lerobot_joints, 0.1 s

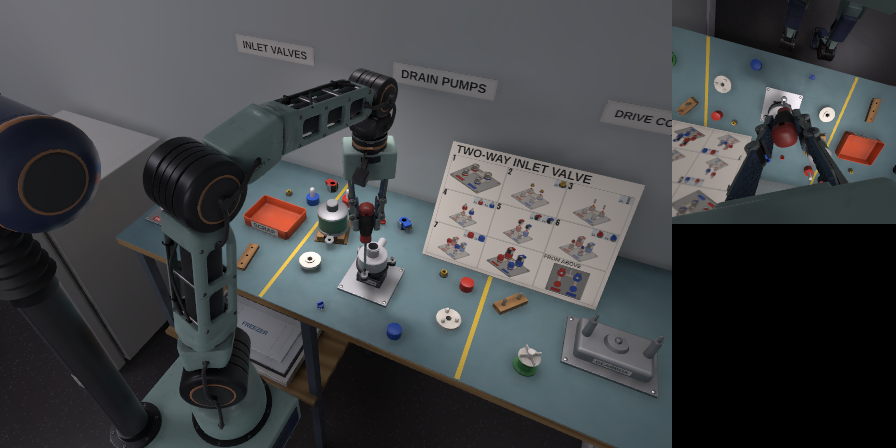R joints 59 3 46 97 -2 81 -41, 414 -101 248, -1 0 -100, -48 88 1, 31. Torso joints 297. Base. Camera -224 -368 868, 65 35 -68, 45 -89 -2
{"j1.pos": 58.8, "j2.pos": 3.4, "j3.pos": 46.1, "j4.pos": 96.9, "j5.pos": -2.4, "j6.pos": 81.3, "j7.pos": -41.3, "grip.pos": 22, "t1.pos": 297.3, "forward.pos": 0.0, "left.pos": 0.0, "turn_left.pos": 0.0}

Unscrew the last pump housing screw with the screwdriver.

{"j1.pos": 56.9, "j2.pos": 3.1, "j3.pos": 44.0, "j4.pos": 97.1, "j5.pos": -1.9, "j6.pos": 81.2, "j7.pos": -16.1, "grip.pos": 0, "t1.pos": 297.3, "forward.pos": -0.1, "left.pos": -0.1, "turn_left.pos": 0.0}
